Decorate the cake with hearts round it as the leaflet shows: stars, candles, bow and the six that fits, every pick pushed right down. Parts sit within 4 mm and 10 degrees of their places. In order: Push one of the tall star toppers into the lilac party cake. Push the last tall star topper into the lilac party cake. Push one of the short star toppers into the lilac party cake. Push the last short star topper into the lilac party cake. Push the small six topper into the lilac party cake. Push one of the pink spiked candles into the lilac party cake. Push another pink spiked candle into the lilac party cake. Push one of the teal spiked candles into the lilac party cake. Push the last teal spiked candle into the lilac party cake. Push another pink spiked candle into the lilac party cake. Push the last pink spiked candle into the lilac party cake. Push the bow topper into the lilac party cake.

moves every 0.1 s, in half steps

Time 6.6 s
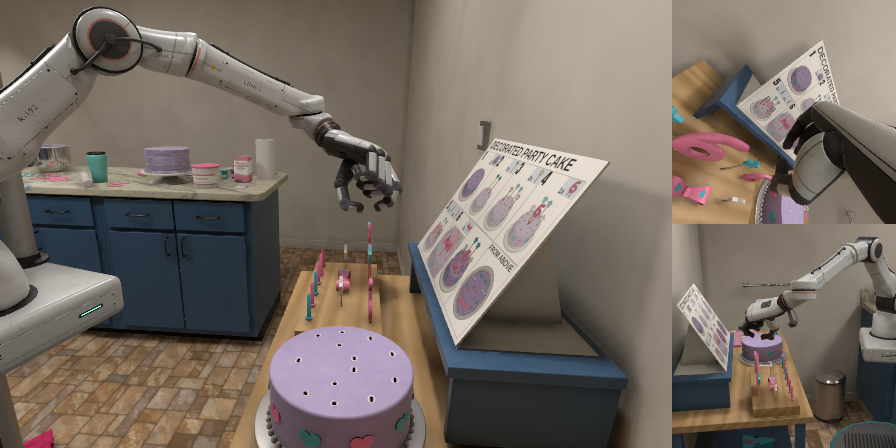C516 R518552452504586450596483479009t524545654i525588656m509562605r486557594l470555584e399473431

R514540502484474516500
R508536502486476514500
R504528500490482510500
R500522496496492506500
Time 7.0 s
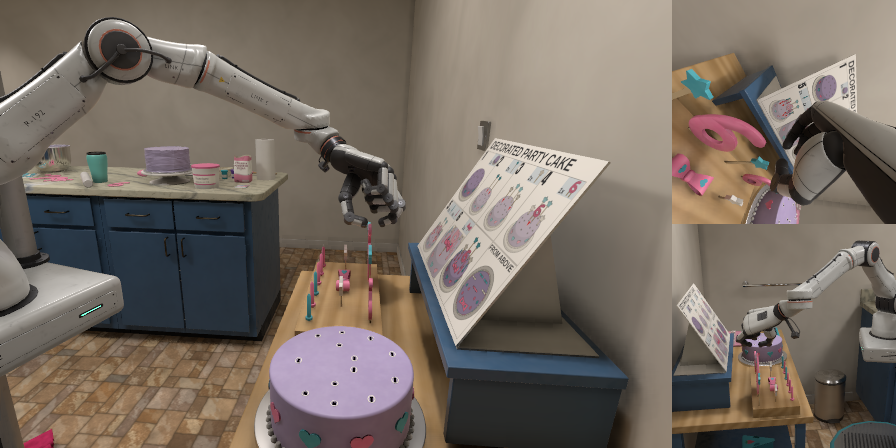C516 R520560452503582442600492495009t524545654i525588656m509562605r486557594l470555584e402477432

R498514496
hold
R498500498500500498500
hold
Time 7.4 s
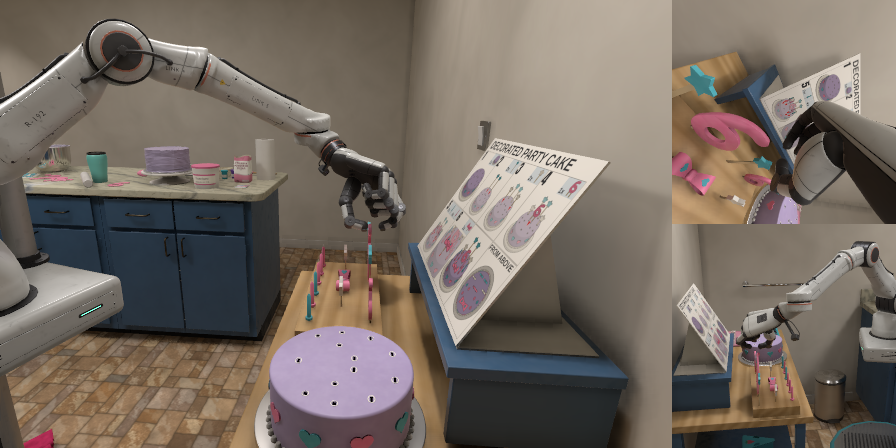C516 R521562451503582442600492495009t524545654i525588656m509562605r486557594l470555584e403478432

hold
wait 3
R494494498
hold
hold
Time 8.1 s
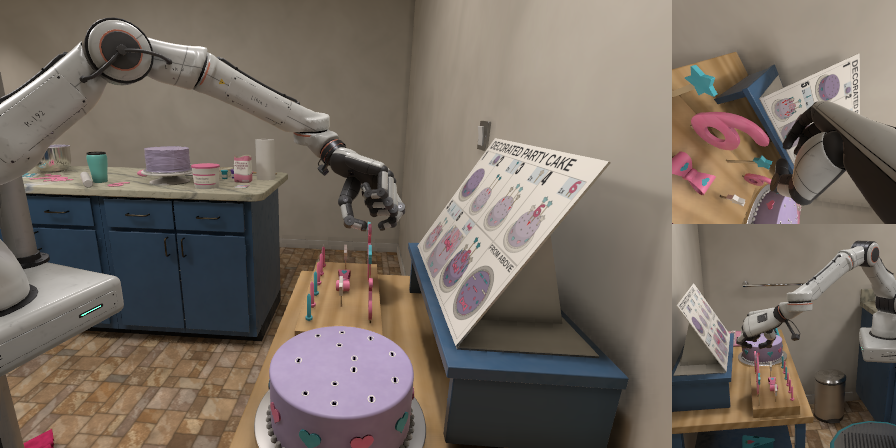C516 R520561451504582442600492495009t524545654i525588656m509562605r486557594l470555584e402477432

hold
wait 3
R496506494
R494516490
R492524486
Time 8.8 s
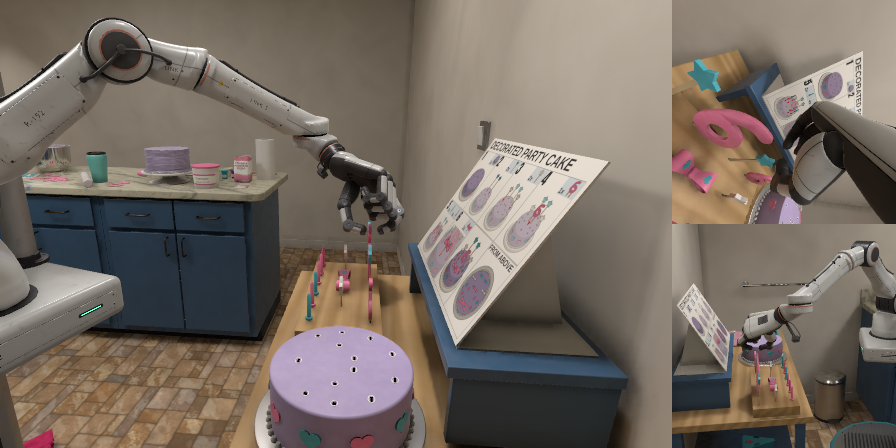C516 R520564450504582442600492495009t524545654i525588656m509562605r486557594l470555584e402477432

R492528486
R492530486
R494532488
R496528490
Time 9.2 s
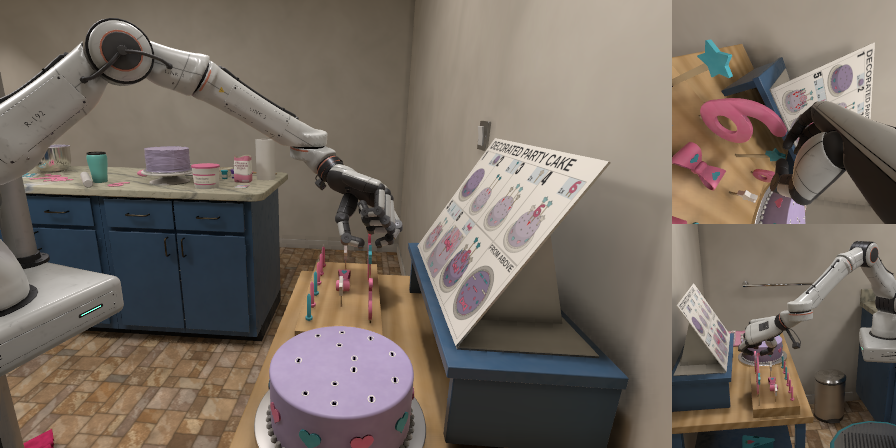C516 R519571448504582442600492495009t524545654i525588656m509562605r486557594l470555584e403477431

R498522492t500502500i500498500
R496514494t500504500i500496500
R496506496t500504500i500496500
R498500498t500504500i500496500
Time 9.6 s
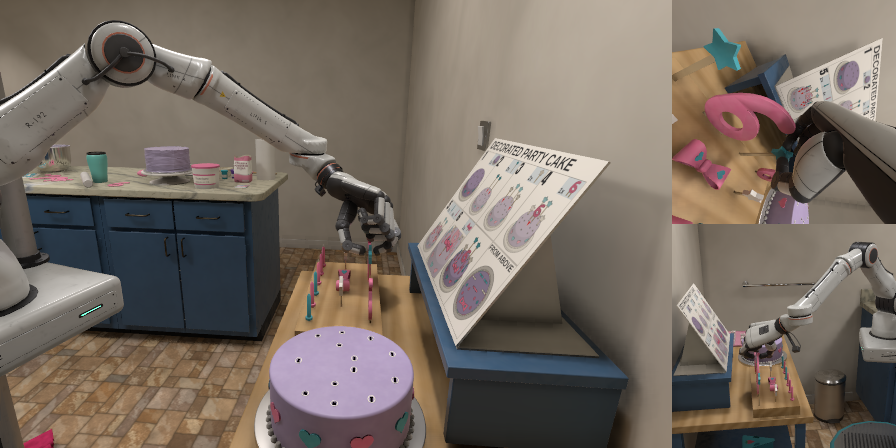C516 R519574447504581442600492495003t525549655i525585656m509562605r486557594l470555584e404478432

Rt500503500i500495500
Rt500503500
Rt500503500i501495500
Rt500503500i501495500
